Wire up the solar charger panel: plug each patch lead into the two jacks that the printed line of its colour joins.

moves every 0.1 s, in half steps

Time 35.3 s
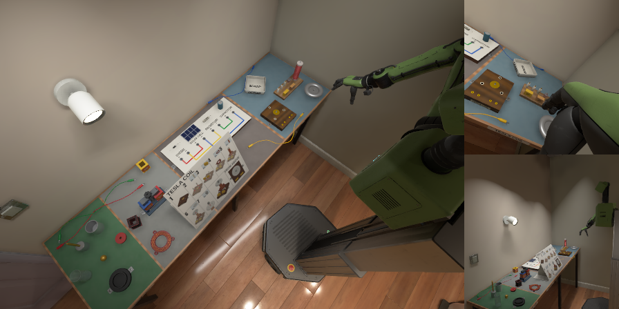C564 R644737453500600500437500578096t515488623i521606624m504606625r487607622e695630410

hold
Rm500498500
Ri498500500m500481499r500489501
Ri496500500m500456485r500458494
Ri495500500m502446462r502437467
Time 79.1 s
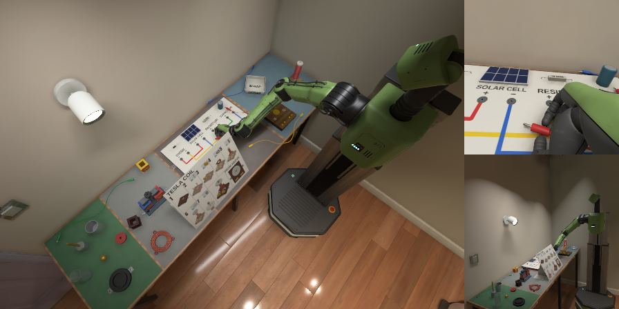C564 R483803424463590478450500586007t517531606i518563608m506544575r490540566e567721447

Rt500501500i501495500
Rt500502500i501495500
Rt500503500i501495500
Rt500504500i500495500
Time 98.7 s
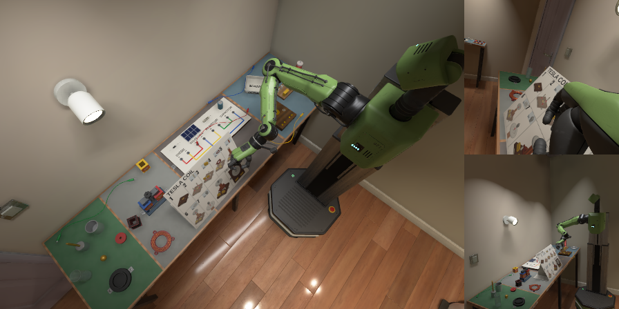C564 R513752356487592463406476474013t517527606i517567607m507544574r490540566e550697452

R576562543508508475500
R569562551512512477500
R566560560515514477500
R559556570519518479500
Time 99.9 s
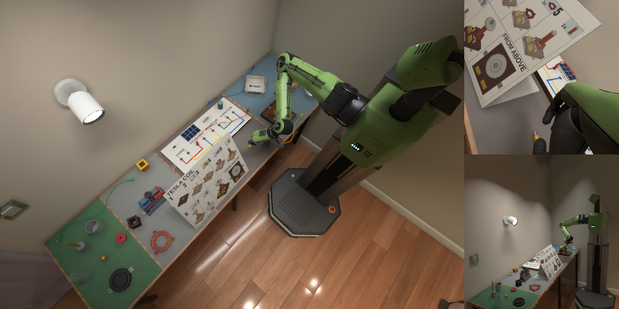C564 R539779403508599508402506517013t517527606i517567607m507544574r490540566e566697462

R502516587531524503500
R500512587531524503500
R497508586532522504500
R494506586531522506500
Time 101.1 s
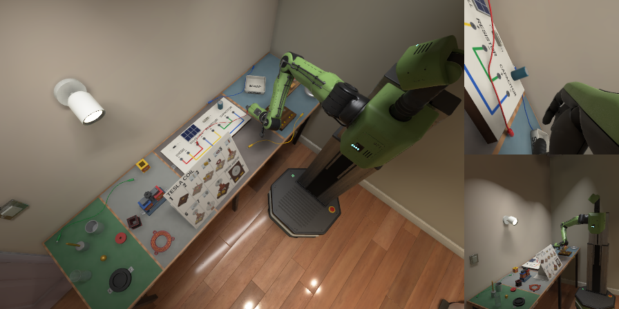C564 R536779458512577562421469553013t517527606i517567607m507544574r490540566e571698464

R496490548518512506500
R498492525
R499496508
R500498500502500499500
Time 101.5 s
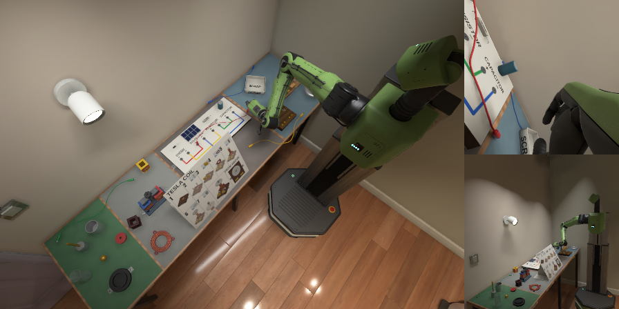C564 R535778463513574566424465554013t517527606i517567607m507544574r490540566e571698464

hold
hold
R498500491495502507500
R493500482492506512500
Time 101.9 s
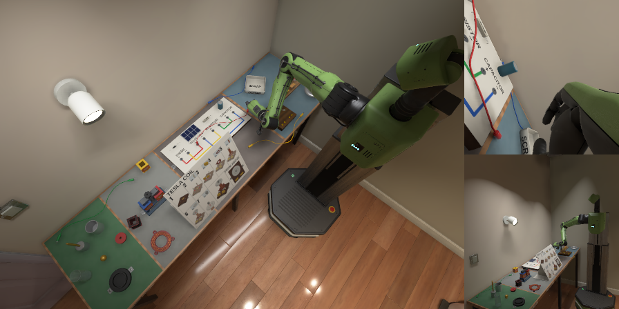C564 R535778462512575565425464556013t517527606i517567607m507544574r490540566e571698464

R490500472487508519500
R486500465482508523500
R487498459481510527500
R485498458479512528500
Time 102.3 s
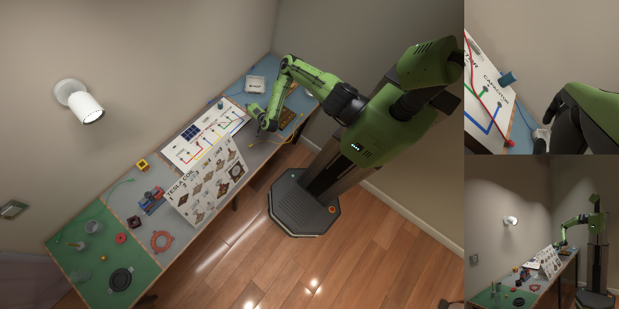C564 R532779454503583555436459565013t517527606i517567607m507544574r490540566e571700463

R485498455479514528500
R484496456479514528500
R484494456478514529500
R482494457476512528500
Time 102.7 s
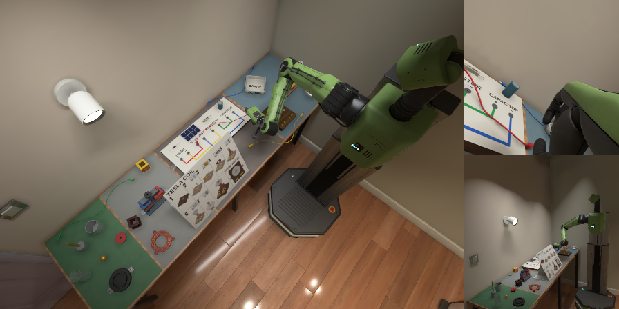C564 R528778445490590542452459577013t517527606i517567607m507544574r490540566e571704461

R481494459478514526500
R478492458478514526500
R478490458478514526500
R477488460478516526500
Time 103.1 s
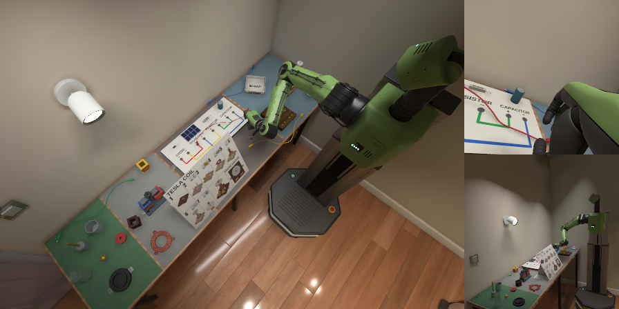C564 R523776436476593529467464588013t517527606i517567607m507544574r490540566e570707459

R475488461476516528500
R475488461476516528500
R473486462478516526500
R473486462478516526500
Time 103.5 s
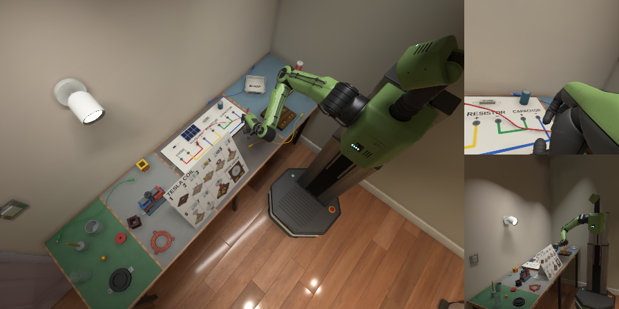C564 R517774427460590518485474595013t517527606i517567607m507544574r490540566e569711456

R475486464478518526500
R483490470480518522500
R512506495486518514500
R542520522494518505500
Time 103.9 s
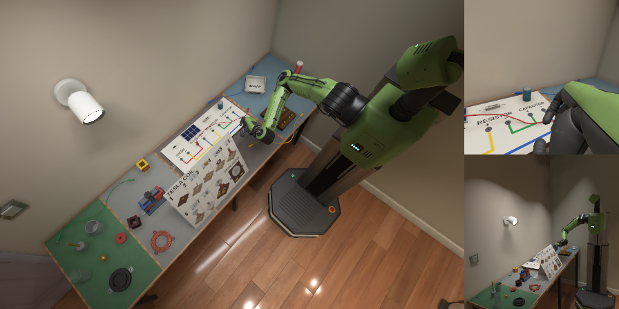C564 R516773424450586513500485599013t517527606i517567607m507544574r490540566e570715454

R556526539502514496500
R553522542506508492500
R532512528
R512504511
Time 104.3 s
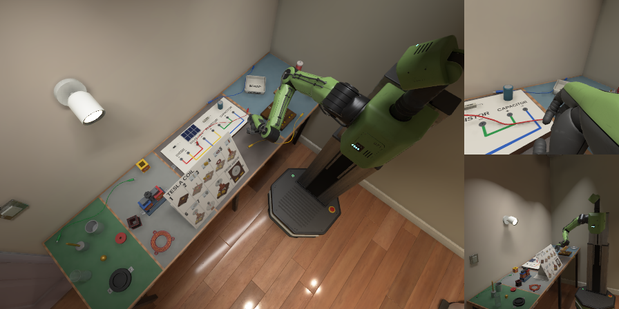C564 R525777431454587518505482598013t517527606i517567607m507544574r490540566e575714457

hold
hold
hold
B501500495
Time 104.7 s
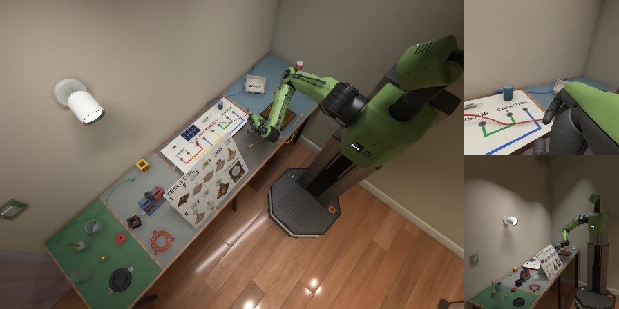C564 R525777431454587518505482598013t517527606i517567607m507544574r490540566e575714457

B503500487
B506500475
R500500500 B509500465
B511500456
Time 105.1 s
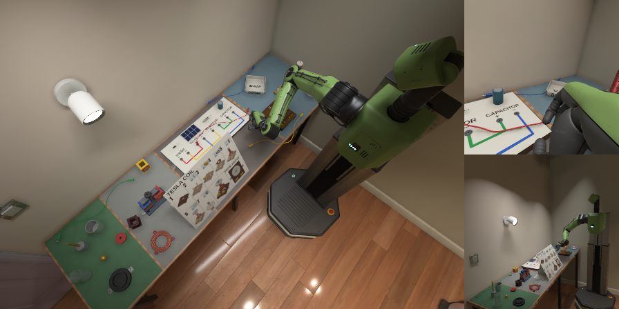C564 R527777436455587521511482598013t517527606i517567607m507544574r490540566e579714459

R501500501 B513499448
B514499440
R501500501500502500500 B516499433
B518499428
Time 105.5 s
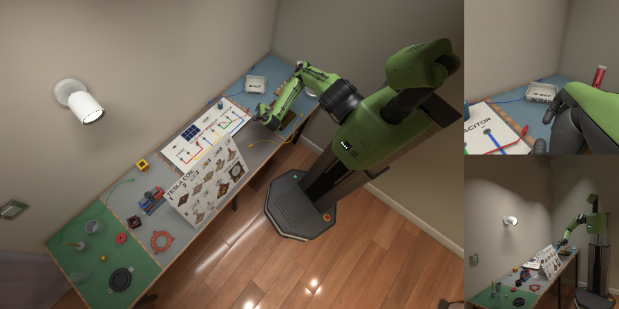C564 R535777451459587528527482595013t517527606i517567607m507544574r490540566e590714465

B519499422
R500500500 B520498418
B521498416
B521498415
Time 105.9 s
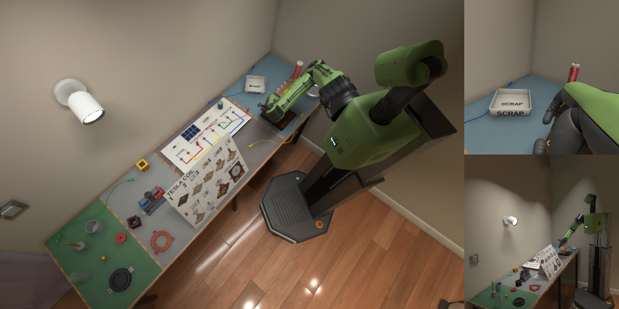C564 R552777470468587538551482584013t517527606i517567607m507544574r490540566e607714469

B521498416
B520498416
B520498420
B519498423
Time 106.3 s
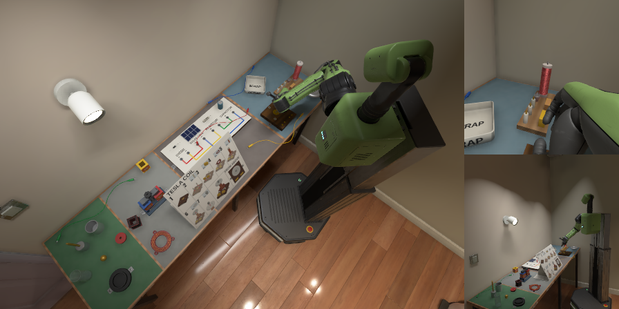C564 R569777482477587544568482571013t517527606i517567607m507544574r490540566e625714470

B518499429
B516499435
B514499441
B512499448
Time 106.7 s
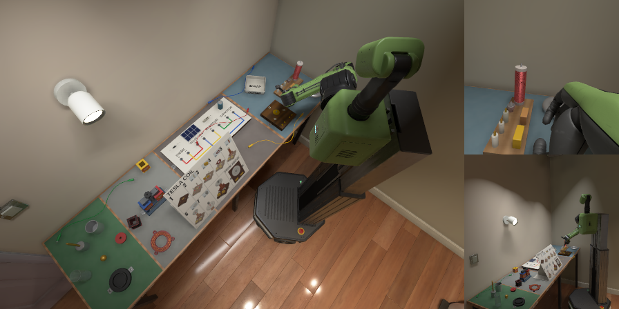C564 R589777491487587548581482555013t517527606i517567607m507544574r490540566e638714467

B510499457
R498498500 B508499467
B506499477
B503499487
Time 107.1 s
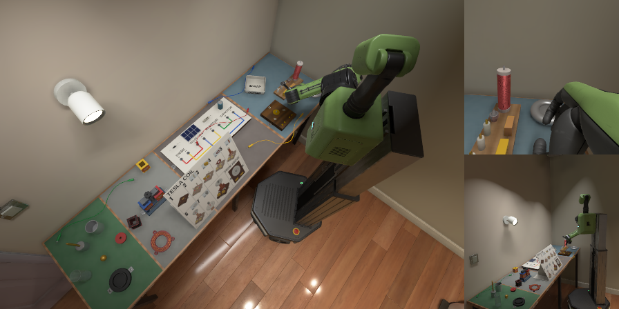C564 R597777493491587549586482548013t517527606i517567607m507544574r490540566e645714464

R498500498
hold
R500500500500498500500
hold
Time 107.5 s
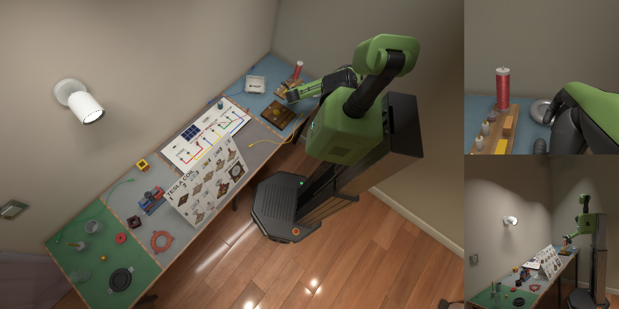C564 R597777493491587548586482548013t517527606i517567607m507544574r490540566e646714464

hold
hold
B500500500 E505500
E524501
E554503
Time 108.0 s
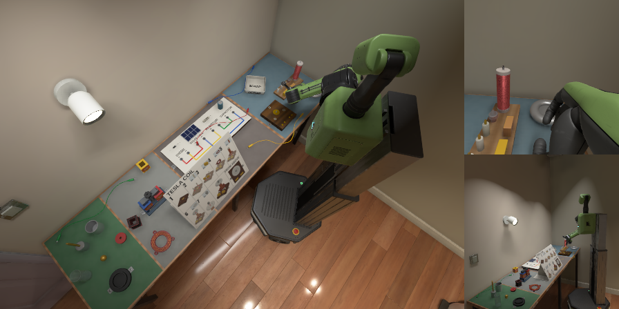C564 R597777493491587548586482548013t517527606i517567607m507544574r490540566e646714464

E589506
E620508
E641509
E651510
